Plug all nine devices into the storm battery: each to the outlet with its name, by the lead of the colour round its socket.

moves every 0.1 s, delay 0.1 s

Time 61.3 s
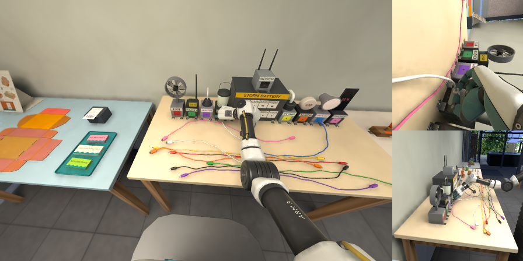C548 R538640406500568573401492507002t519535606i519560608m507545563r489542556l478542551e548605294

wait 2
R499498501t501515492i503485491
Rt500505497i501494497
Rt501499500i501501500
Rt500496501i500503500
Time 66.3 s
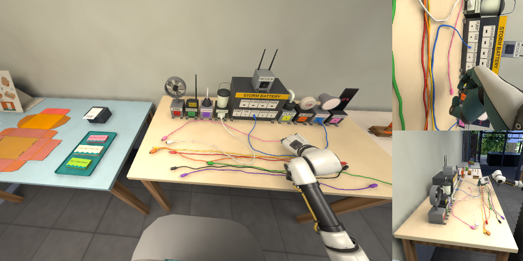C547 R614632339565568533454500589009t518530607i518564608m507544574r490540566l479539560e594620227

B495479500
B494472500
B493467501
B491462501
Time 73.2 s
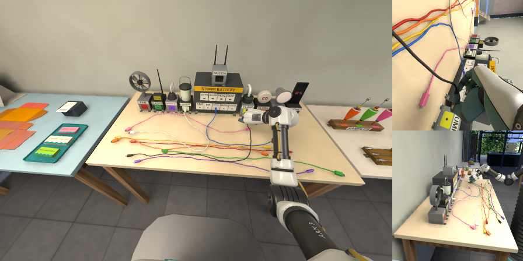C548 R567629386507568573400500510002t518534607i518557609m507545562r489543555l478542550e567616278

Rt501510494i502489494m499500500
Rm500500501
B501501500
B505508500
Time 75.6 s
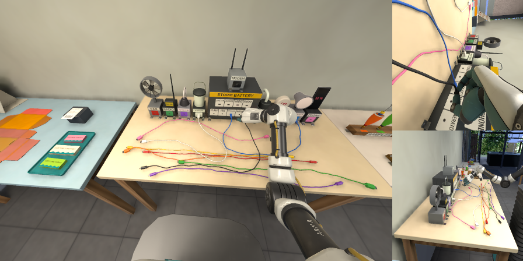C548 R566629387506568573400500508002t518534607i518557609m507545562r489543555l478542550e566616280

R497518522t501512494i502489493
R498511519500499500500t501514493i503487492
R499504515t501516491i503485490
Rt502518490i504483489
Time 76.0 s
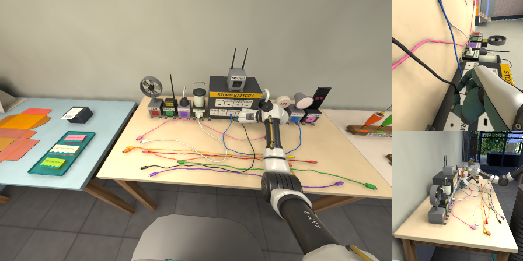C548 R565637395504568573400500506002t518534607i518557609m507545562r489543555l478542550e564610286

R499497502t502514493i503487492
R499498499t501510495i502490494
hold
hold
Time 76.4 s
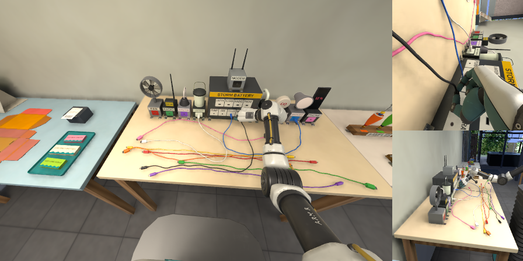C548 R565637398504568573400500506002t518534607i518557609m507545562r489543555l478542550e563608289

hold
hold
R498497499
hold
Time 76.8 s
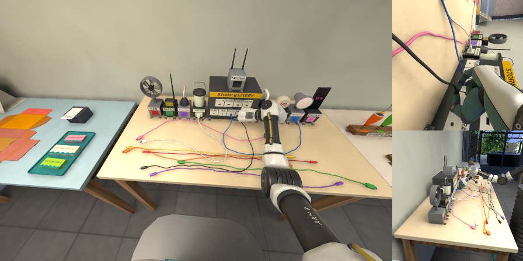C548 R565637398504568573400500506001t518534607i520557609m507545562r489543555l478542550e563608289

hold
hold
R499498501501503500500
R499498503502506500500
R498499503502506500500
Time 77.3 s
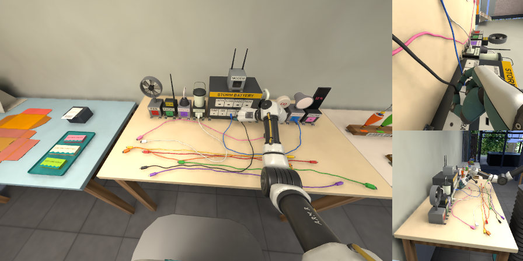C548 R565637398505568573400500507001t518534607i520557609m507545562r489543555l478542550e563608289

R499498503
R500498503
R500497503
R499498502
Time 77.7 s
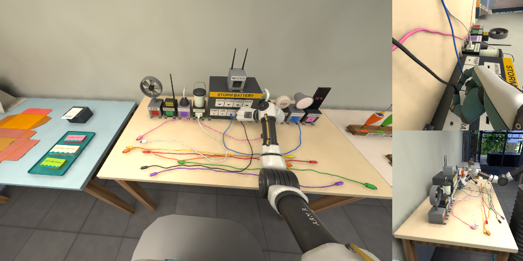C548 R565637400509567574401500512001t518534607i520557609m507545562r489543555l478542550e562609288

R499498502
Rt502510495
Rt502511494i500489493
Rt503513493i501487491
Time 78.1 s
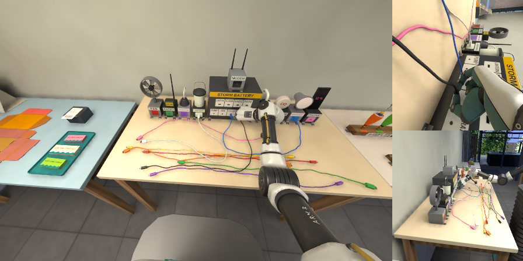C548 R565637401509567574401500512002t518534607i521557609m507545562r489543555l478542550e562608289

Rt503516491i502485490
Rt503518490i504484489
Rt502520488i504482488
Rt502521486i504480486
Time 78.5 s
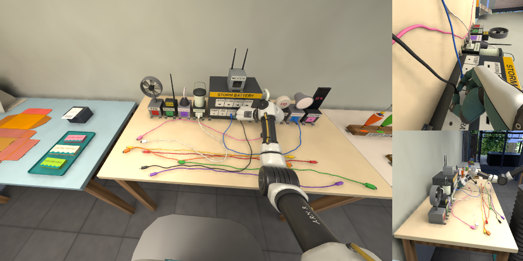C548 R565637401509567574401499512002t519534607i518557608m507545562r489543555l478542550e562608289

R501498501
R501498503t502521487i504480486
R502497504
hold
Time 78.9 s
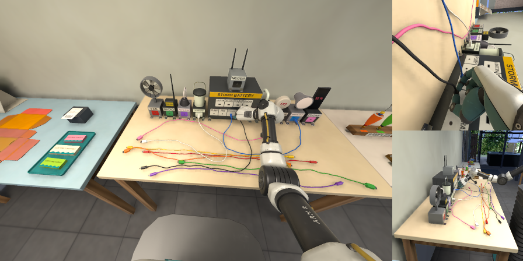C548 R565637401508567574401499512002t519534607i519557608m507545562r489543555l478542550e562607290

hold
hold
R502498504
R502498505
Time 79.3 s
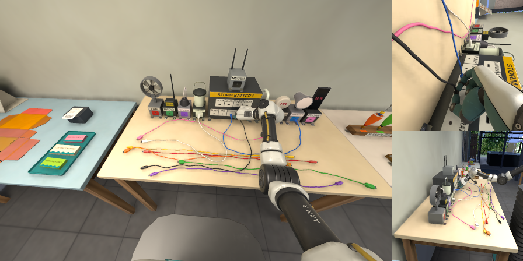C548 R565637402508567574401499512002t519534607i519557608m507545562r489543555l478542550e562606291

R502498505
hold
R502497503
hold
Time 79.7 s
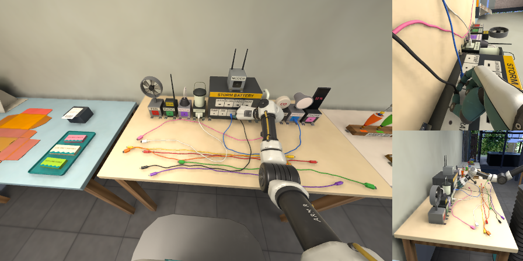C547 R565637403508567574401499512002t519534607i519557608m507545562r489543555l478542550e562605292

hold
hold
R502497504
R503497506
hold
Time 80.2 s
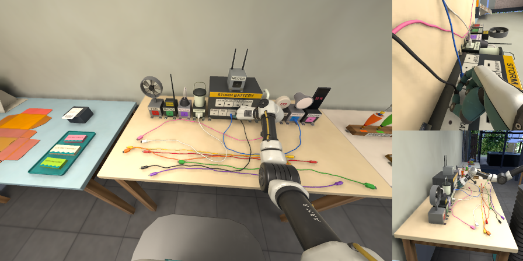C547 R565637403508567574401499512002t519534607i519557608m507545562r489543555l478542550e562605292

hold
hold
hold
R500500502
R499501501t501516491i503484490
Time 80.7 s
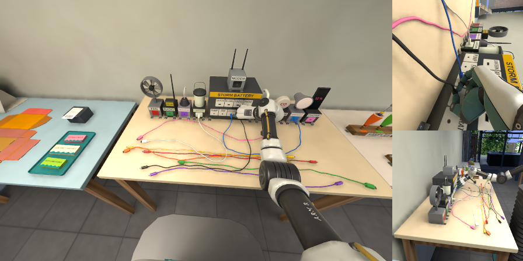C547 R566636404508567574401499512001t519535607i519557608m507545562r489543555l478542550e562604293

Rt500506497i501494497
Rt500499500i500501500
Rt500497500i500503500
Rt500494500i499505500
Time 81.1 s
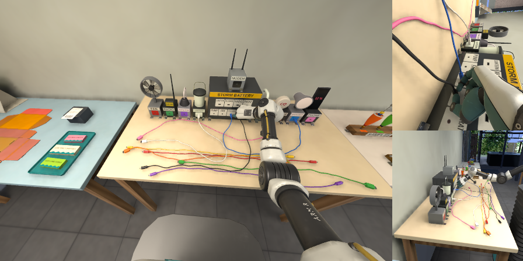C547 R565636404509567574401500512001t519535606i519557608m507545562r489543555l478542550e562604293

hold
Rt500498500i500504500m500500501r500499501l500500501
Rt499501500m500499505r500498504l501498504
Rt499501500i500501500m500498507r501497505l501497504
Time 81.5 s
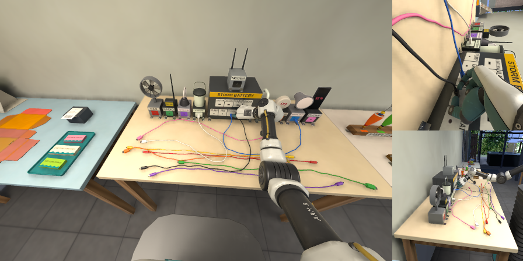C548 R565637404509567574401500512009t519529606i518562608m507545563r489543556l478542551e561604292

Rm500498508r500498506l501499503
Rm499500506l500500502
R498496497m499500504r500500502l500500502
R498493494m500501503r500500502
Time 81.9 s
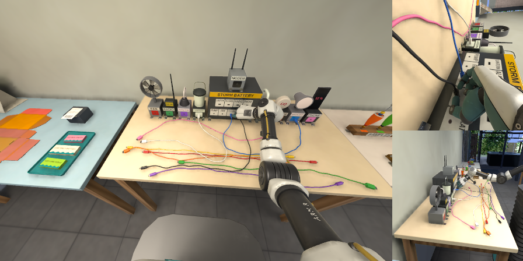C548 R565637404509567574401500512007t518530606i518563608m507543571r490540562l478540555e561604292

R498487489r500500502l501500502
R498481483t499500500r500500502
R498478479r500500502l500500502
R498479478l500500502
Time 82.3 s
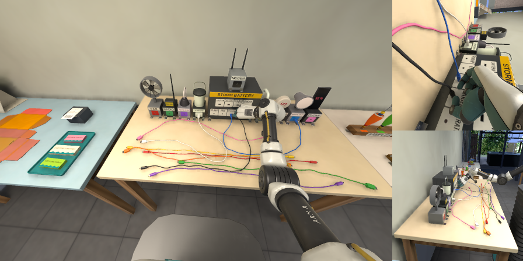C548 R565633400509567574401500512008t518530606i518563608m507544574r490540564l479540557e562608289

R498486486r500500501
R498493494
hold
hold
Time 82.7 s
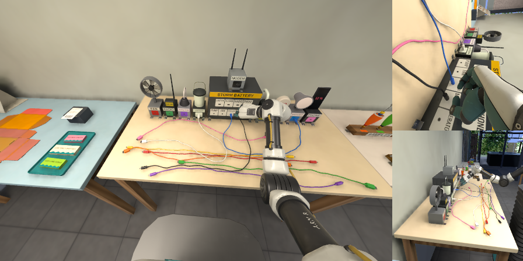C548 R565628395509567574401500512008t517531606i518563608m507544574r490540566l478539559e563612285

hold
R502492484500502500500
R507486470500505500500
R520488460500511499500
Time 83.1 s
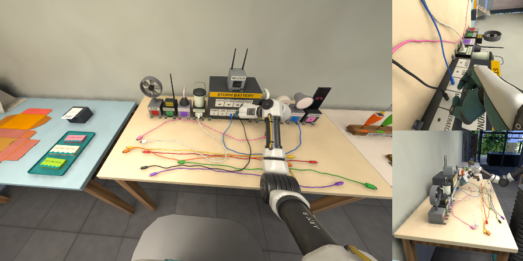C548 R565627393509567574401499513008t517531606i518563608m507544574r490540566l478539559e563613284

R531494461500516499500
R536501465500520500500
R535502469500521500500
R532502473500521500500
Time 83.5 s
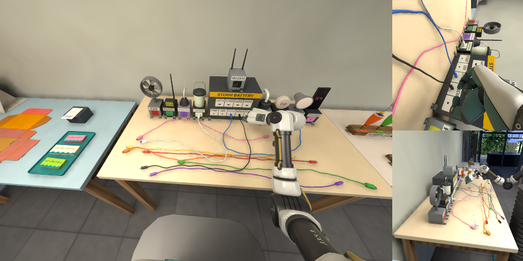C548 R575625379523567571405500531008t517531606i518563608m507544574r490540566l478539559e570621270

R530501474500521500500
R529501475500521500500
R528501476500521500500
R527501477500521499500
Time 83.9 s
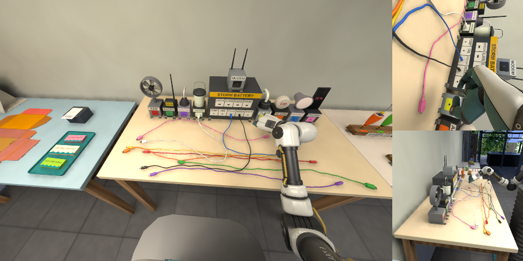C548 R588626369541567561417499556008t517531606i518563608m507544574r490540566l478539559e575626257

R527502478500522499500
R527502478499522500500
R527501478500521500500
R528501478500521500500
